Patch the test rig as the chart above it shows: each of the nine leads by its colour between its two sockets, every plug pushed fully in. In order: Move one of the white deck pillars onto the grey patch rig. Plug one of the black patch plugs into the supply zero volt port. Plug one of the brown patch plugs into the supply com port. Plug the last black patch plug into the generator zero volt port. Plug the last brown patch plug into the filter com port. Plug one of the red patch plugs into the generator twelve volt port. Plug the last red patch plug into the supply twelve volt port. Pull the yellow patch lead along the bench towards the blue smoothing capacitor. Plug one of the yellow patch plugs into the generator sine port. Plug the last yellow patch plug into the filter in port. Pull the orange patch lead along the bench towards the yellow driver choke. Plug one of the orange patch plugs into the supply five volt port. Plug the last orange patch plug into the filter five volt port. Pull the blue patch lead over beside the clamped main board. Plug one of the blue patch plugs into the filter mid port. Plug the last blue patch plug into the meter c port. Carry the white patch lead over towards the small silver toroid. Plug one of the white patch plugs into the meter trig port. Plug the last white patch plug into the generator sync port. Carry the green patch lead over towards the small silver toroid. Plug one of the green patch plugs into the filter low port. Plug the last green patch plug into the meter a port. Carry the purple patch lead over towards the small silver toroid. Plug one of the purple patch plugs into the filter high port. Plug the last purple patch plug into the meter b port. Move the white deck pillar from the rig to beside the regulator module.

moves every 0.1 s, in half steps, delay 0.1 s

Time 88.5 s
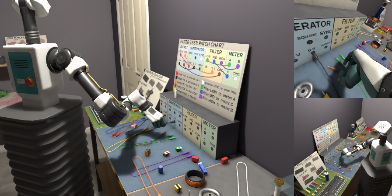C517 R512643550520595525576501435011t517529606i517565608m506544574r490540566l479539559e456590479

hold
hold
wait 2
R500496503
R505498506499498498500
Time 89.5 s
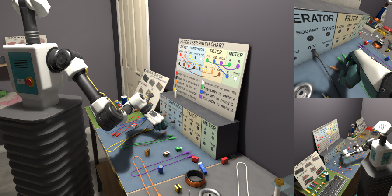C517 R514647552520595524577500436011t517529606i517565608m506544574r490540566l479539559e452595482

R520540520
R507546510
R500542503
R498530501
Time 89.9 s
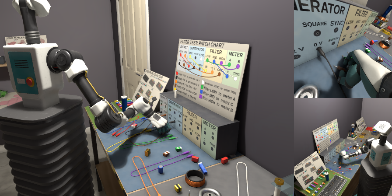C517 R518655556519595524578500438011t517529606i517565608m506544574r490540566l479539559e449602490

R497524500
R498514501
R498506501
hold
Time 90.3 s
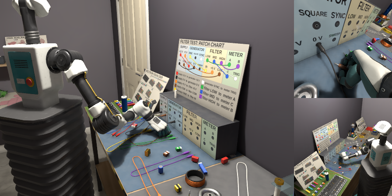C517 R518659556520595524578500438011t517529606i518565608m506544574r490540566l479539559e446604492

R498504501498500501500
hold
hold
Rt500504501i500495500
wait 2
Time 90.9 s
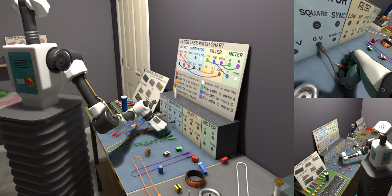C517 R518659556519595524579500438010t518529606i518565607m506544574r490540566l479539559e446604492

Ri501495500
Rt500502500
Ri501495500
Rt499503501i500496501
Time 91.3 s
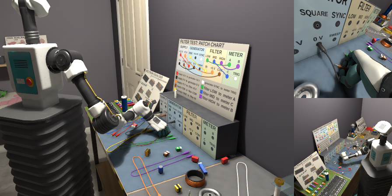C517 R518659556519595524579500438004t518533606i519559607m506544574r490540566l479539559e446604492

Rt499500500i500499500
Rt500503499i500497499m500500499r500500498l500500499
R497504500t500506498i501494497m500500497r500500497l500500497
Rt500507498l501500497
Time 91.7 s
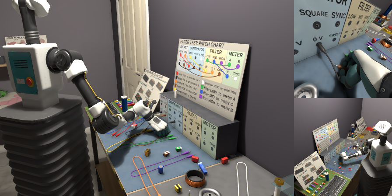C517 R518659556519595524579500438003t518533606i519557607m506544574r490540566l479539559e446604492

Rm500500497r500500497
Rm500500497r500500497l501501497
Rm500500497
Rm500500497r500500497
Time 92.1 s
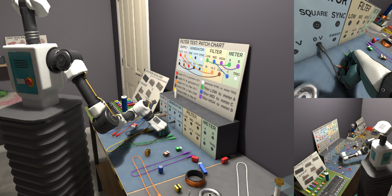C517 R518659556519595524579500438001t518534606i519556607m506544570r490540562l479539556e446604492

Rm500500497r500500497l500500498
R498498501t501511495i502490495m500500497l500501498
R498492501t501517491i503484490m500500497r500501498
R498482501t502519489i504482488m500501498l500501499
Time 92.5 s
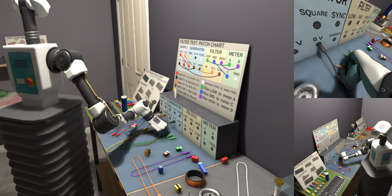C517 R518659556519595524578500438000t518535606i519556607m506544566r490540559l479540553e446604492

R498472501t502516491i502485491m500501498r500501498l500501499
R502460496499502498500t501511495i501490495m500501498l500501498
R509448486498506497500t501509496i502491496r500501498
R522438469496512495500
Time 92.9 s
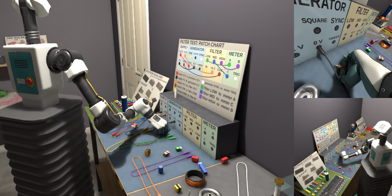C517 R518655555520595524578499438000t517535606i519556608m506545563r490541557l479541551e448602490

R536436448494520495500r499501499
R550442433491524494500
R559448429490526493500t501511495i500490494r499501500
R562460426488528491500t501510495
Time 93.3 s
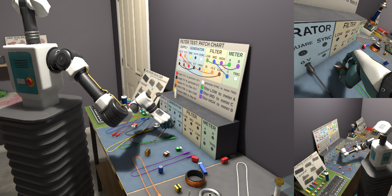C517 R525644546525595517570494429001t517535606i521556608m506545563r490542556l478542550e459589483

R563472424490528493500t502512494i501489493r500501500
R557490418491528494500t502510495i502491495
R546508414492528496500
R536526411495526496500
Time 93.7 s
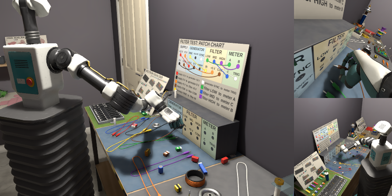C517 R538639530532594506555486418000t517535606i521556608m506545563r490543556l478542550e469574481

R535536417496524495500
R535536439498518497500t501510495
R533534473499512498500t501512494i501489494
R522524496t502514492i502487492
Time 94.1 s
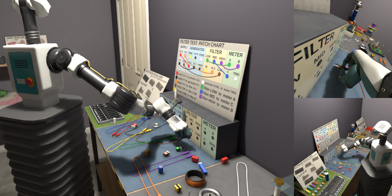C517 R546645513535594498541483410001t517535606i519556608m506545563r490543556l478542550e468577481

R509512506t502516491i503485491
Rt502515492i503486491
Rt501510495i502490495m500500499r500501499
Ri502491495
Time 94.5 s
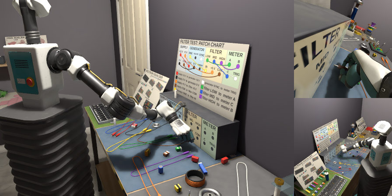C517 R550649513535594497539483409000t517535606i519555608m506545563r490543556l478542550e465584485

hold
hold
R498496504
R496496505
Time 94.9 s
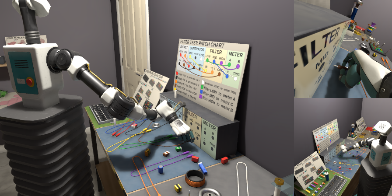C517 R550649513535594497539482409000t517535606i520556608m506545562r490544555l478542550e465584485

hold
hold
hold
R500496500
R505494496
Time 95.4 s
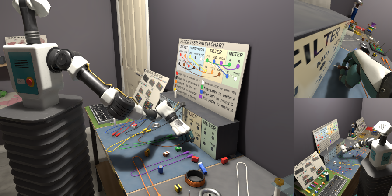C517 R549649513535594497539482409000t517535606i520556608m506545562r490544555l478542550e465584485

R508494494
R509492496
R509494498
R508494501
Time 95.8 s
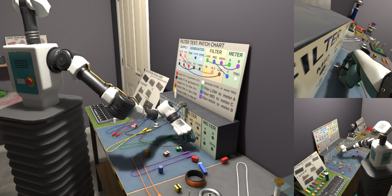C517 R551649512535594497539483409000t517535606i520556608m506545562r490544555l478542550e466584486

R506496505
R506496505
R505496504
R505496504
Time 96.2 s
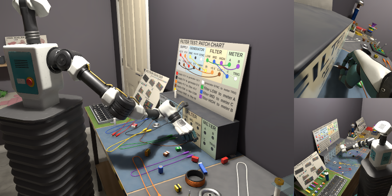C517 R553648513535594497539483409000t517535606i520556608m506545562r490544555l478542550e466585487

R502496503498504501500
R499496506498510501500
R499496508498516501500
R499496508498518501500
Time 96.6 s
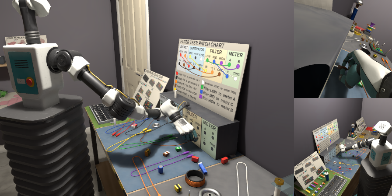C517 R554648513534594495535482408000t517535606i520556608m506545562r490544555l478542550e466587491

R500496510498516501500m500500501
R500496510500514500500t502512494i502488493
R500496507500508500500t502514492i502487491
Rt502516491i503485490
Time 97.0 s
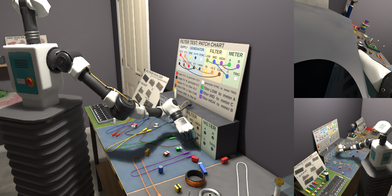C517 R554648515533594491525482405000t516535606i518556608m506545562r490544555l478542550e465590498

Rt503518489i504483488
Rt503520488i504482487
hold
Ri504481487
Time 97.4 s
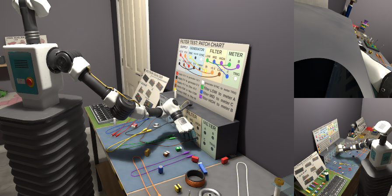C517 R554649515532594491524482405000t516535606i519556608m506545563r490544555l478542550e465591500

R504494505
R508494507
R509494508
R510494510
R510496510
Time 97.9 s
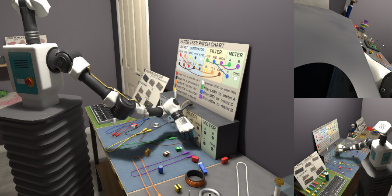C517 R555648515532594491524482405000t516536606i519556608m506545563r490544555l478542550e466591502

R512494513
R515494514
R516494515
R519494516
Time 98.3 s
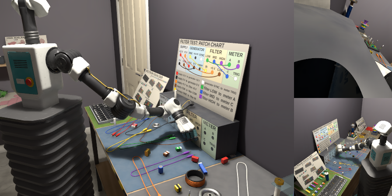C517 R556648516532594490524482405000t514536606i519556608m506545563r490544555l478542550e466592505

R519494516
hold
R511494512
hold
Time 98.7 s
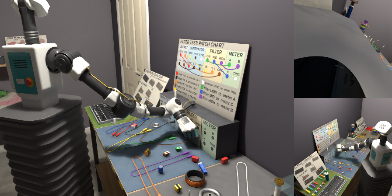C517 R558648516532594490524482405000t512537605i519556608m506545563r490544555l478542550e466592508

R510492513
hold
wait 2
R503494508500500500500t506512494i503487492
R498496501t501503499i500496499
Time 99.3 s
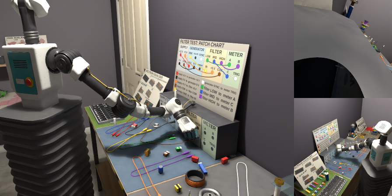C517 R558648516532594490524482405000t512537605i519556608m506545563r490544555l478542550e466592508

R496496501t500498500i500501500
Rt500496501i500503500
R497498502498500501500t500493500i499507499m500500501r500499501l500500501
R496494501t501482500i498520498m500499505r500498504l501497503
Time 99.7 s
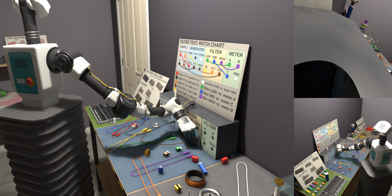C517 R558648516532594490524482405002t512535605i518559609m506545563r490544555l478542550e466591506

R494488499t501479507i497529504m500499506r500496505l500499504
R490478497500498500500t502485507i498519506m500500506r500498506l500498506
R483464500498490504500t502490506i499507505m500500506l500499505
R472454506494478512500t501496502i500498502m500500505r500500503
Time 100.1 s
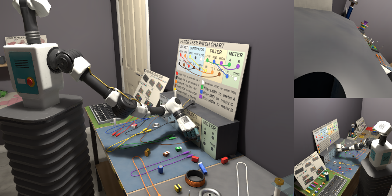C517 R557647516532594489524481405035t513515611i515585612m506544568r490540560l478540554e466591505

R461458521489464523500m500499504r500500502l501499502
R455472533485454531500t501499500r500500502l501500502
R453482540483448535500r500500502
R454488542481448534500r500500502
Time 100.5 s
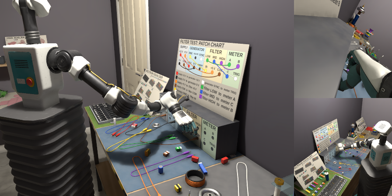C517 R550640520522597489546480414038t515511613i515583614m506543574r490540564l479538558e468584493

R454492539482448533500
R455496536482448533500
R455496533482448533500
R457496532484448532500
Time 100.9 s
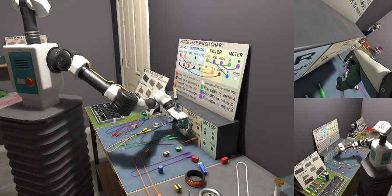C517 R540639527504598481578485439038t516511613i515583614m506543574r490540566l479539559e469580488

R458496531485448533500
R459498528484448532500
R461498529485448531500
R460498527487446532500
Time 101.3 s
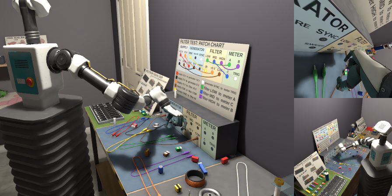C517 R532639532492595469596499471038t516511613i515583614m506543574r490540566l479539559e470577485

R465498526487446532500
R466498525488446531500
R469498525491446532500
R471496524492446533500
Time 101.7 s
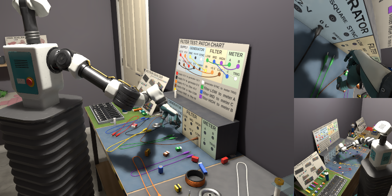C517 R525639537486589456598520507038t516511613i515583614m506543574r490540566l479539559e472573484

R471498521492446533500
R472498523494446532500
R474496522497446532500
R475494521499446533500
